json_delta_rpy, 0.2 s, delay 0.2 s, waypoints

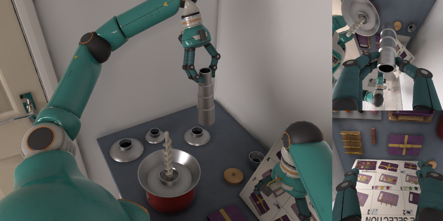R 493 -120 246, 0 0 -100, 0 100 0, 126, tips 0 -75 146, 12 74 147, -12 74 147. L 527 255 424, 1 -42 -91, 100 3 0, 29, tips 0 23 144, 12 -24 146, -12 -23 146. Base. Camera 48 -389 924, 37 70 -62, 86 -50 -5

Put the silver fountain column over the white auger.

{"right": {"position": {"x": -0.1, "y": -0.1, "z": 0.1}}, "left": {"position": {"x": -48.9, "y": -8.4, "z": 64.1}, "rotation": {"roll": 0.1, "pitch": 0.2, "yaw": -0.2}, "grip": 0.12, "thumb": {"thumb_x": 0.0, "thumb_y": -22.5, "thumb_z": -8.9}, "index": {"index_x": 0.0, "index_y": 19.7, "index_z": -6.8}, "middle": {"middle_x": 0.0, "middle_y": 17.7, "middle_z": -6.0}}, "base": {"forward": 0.1, "left": -0.1, "turn_left": 0.0}}
